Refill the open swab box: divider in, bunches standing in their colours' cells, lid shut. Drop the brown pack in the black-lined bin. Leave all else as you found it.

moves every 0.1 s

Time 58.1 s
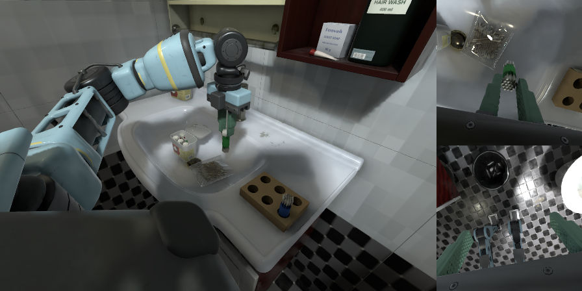C536 R574566230501600500552499414110e599524159 L503574368498600500568501427022e431541354 E559536

L466508540501499500500
L466508540501498500500
L466509541
L466509541501499501500
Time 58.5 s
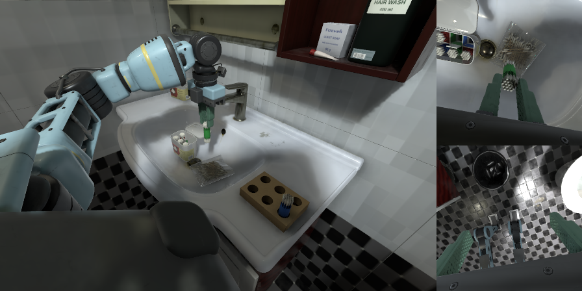C536 R574566230501600499552499414110e599524159 L488578386499600501570501428022e423543351 E559536

L465510540501499501500
L467510538501499500500
L469512537501499500500
L474511531
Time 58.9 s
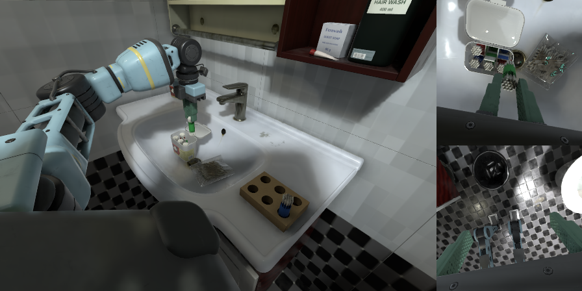C536 R574566230501600499552499414110e599524159 L474583403498600501571502429022e420543350 E559536

L481510523
L490505512
L497502504
hold
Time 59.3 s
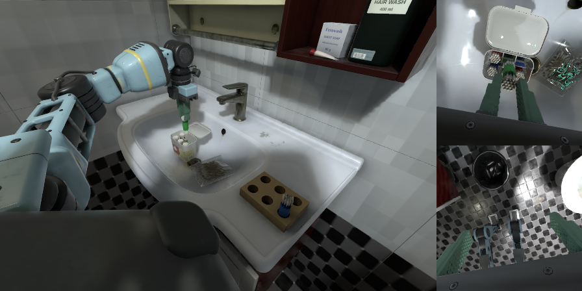C536 R574566230501600499552499414110e599524159 L468585409498600502571502429022e420544350 E559536

hold
L500510500501500500500
L499520500
L499526500
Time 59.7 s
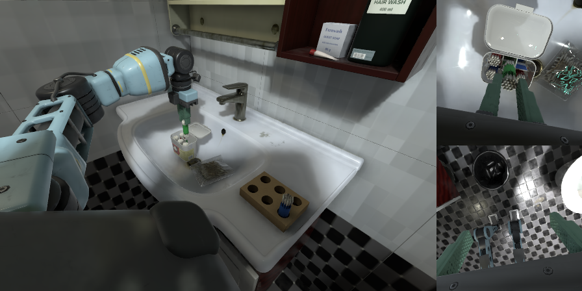C536 R574566230501600499552499414110e599524159 L468591409498600502571503429022e419544349 E559536

L500526500
L500526500
L500525501
L499521501
